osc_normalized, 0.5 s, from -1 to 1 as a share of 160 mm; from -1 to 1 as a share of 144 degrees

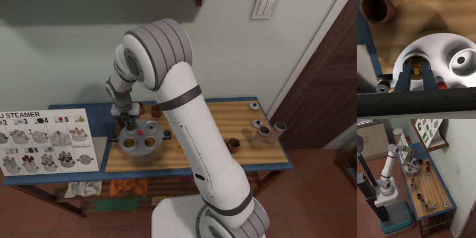R 503 315 135, 1 0 -100, -5 -100 0, 19. Base. Camera 0 142 753, 64 -6 -77, -10 -100 0

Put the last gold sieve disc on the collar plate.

[-0.010, -0.049, 0.191, 0.000, 0.000, 0.035, 0.56, 0.000, 0.000, 0.000]
